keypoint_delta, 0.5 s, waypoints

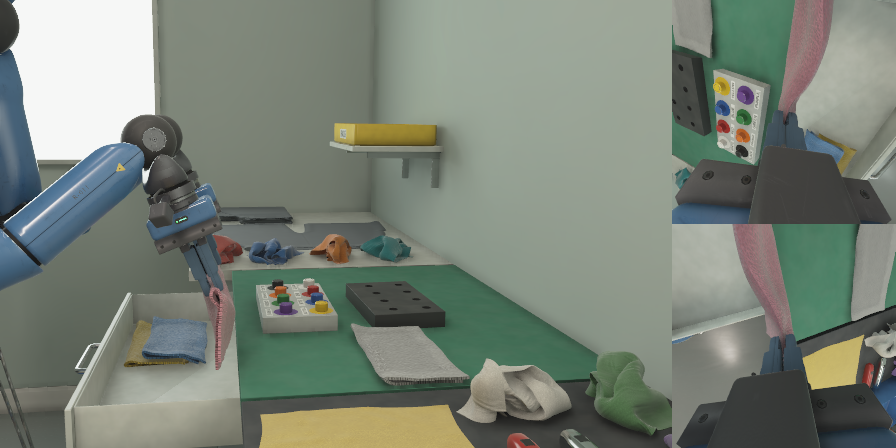R -180 240 960, 36 93 7, 91 -37 17, 6. L -211 239 1136, 36 93 7, -91 37 -17, 5. Base. Camera 1181, 0 15 99, 100 -1 0

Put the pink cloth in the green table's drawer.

R486523560490503498499502499 L485523561500500499492504498 B500500500
